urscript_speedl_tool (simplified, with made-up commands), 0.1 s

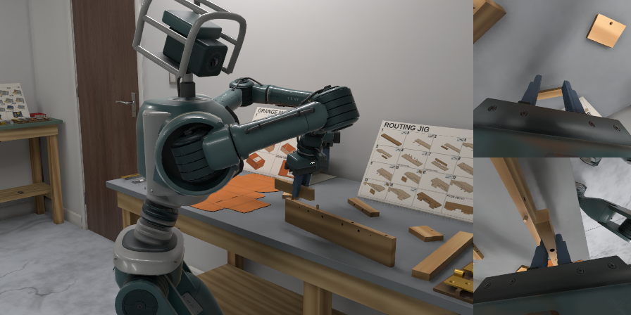R 177 414 1451, -15 96 24, -84 1 -55, 15. L 293 392 1692, 0 100 0, 21 0 98, 40. Base. Camera 542, 0 21 98, 100 1 0

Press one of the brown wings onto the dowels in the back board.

right: speedl(in_tool([0.000, -0.021, 0.009, 0.00, 0.00, 0.00]), a=5)
right: rq_move(253)
left: speedl(in_tool([0.000, 0.000, 0.000, 0.00, 0.00, 0.00]), a=5)
left: rq_move(161)
set_base([0.000, 0.000, 0.00])
